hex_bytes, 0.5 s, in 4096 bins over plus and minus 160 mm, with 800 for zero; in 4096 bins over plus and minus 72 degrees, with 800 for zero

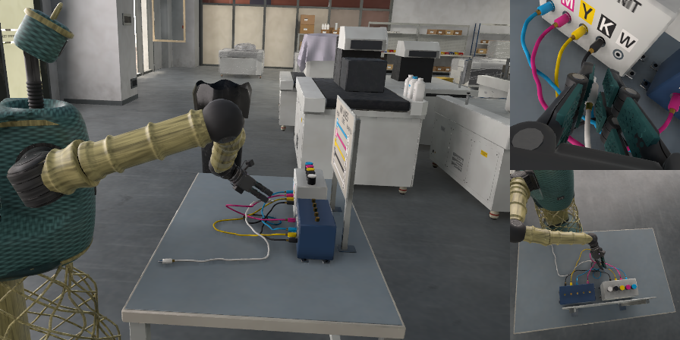R 61 625 1657, 74 60 30, 38 -1 -92, 14. Base. Camera 726, 1 30 95, 100 -3 0

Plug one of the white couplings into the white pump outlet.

8AE84FAC05EE8EF952FFF800800800
